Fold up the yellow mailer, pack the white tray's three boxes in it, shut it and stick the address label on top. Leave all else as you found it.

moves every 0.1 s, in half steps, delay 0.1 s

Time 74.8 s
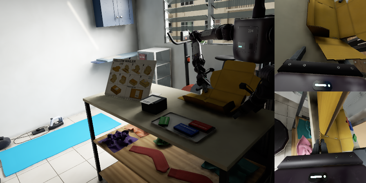C519 R610626592499556417438435457003e623542710 L626623500487573567584472547100e702534469

R502502500503500497500
R498500500510498486500
R497498497517498475500
R495498497521500472500
R495498497522500470500
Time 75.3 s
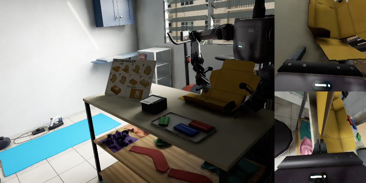C519 R610626591505560421432444453002e621541708 L626623500487573566584472547100e702534469

R495498497522500470500
R495498497522500470500
R495500497522500470500
R495500497522500470500e458488452
R493502496524500471500
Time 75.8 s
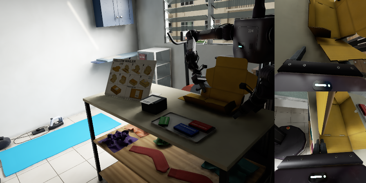C519 R608625590524571434421475444002e612539700 L626623500487573567584472547100e702534469

R495502497521500472510
R496502499514502485507
hold
R501502502
R503502503500500500500
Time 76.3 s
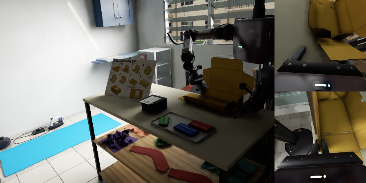C519 R606625589538574444418498442008e606537691 L626623500487573567584472547100e702534469

R502512500
R502526500
R501534502
R503532503
R505530503
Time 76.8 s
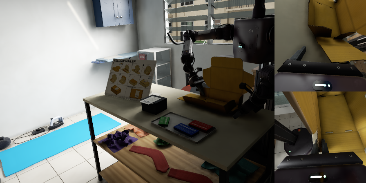C519 R606629589537573443418497442009e605539690 L626623500487573567584472547100e702534469

R507530506502500500495
R509532506
hold
hold
hold
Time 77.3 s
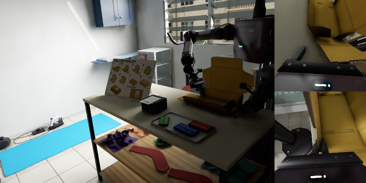C519 R606631589537572442419495442008e605540690 L627623500487573567584473547100e702534469

hold
hold
hold
R512532509507498496490 L487486519501502490510
L475474535503502478500
L464476536504506474500
